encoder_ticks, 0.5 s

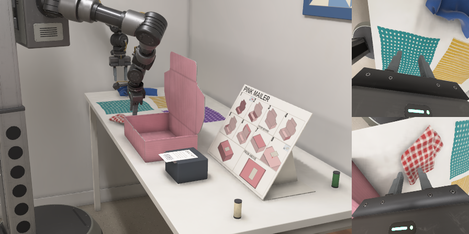R joints 74 47 -122 114 -31 -19 -25, 392 -228 851, 8 35 -93, 21 91 36, 38. L joints 86 22 -116 91 -63 -4 56, 523 191 914, 1 0 -100, 97 -22 0, 44. Torso joints 857. Base. Camera -465 -1983 1412, 50 81 -29, 85 -52 1
2888,2586,664,3345,1694,1831,1766,38,3032,2300,731,3085,1332,2001,2685,44,857,0,0,2048

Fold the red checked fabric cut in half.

2987,2410,650,3372,1474,1805,2050,38,3033,2300,731,3087,1331,2002,2686,45,856,0,0,2048
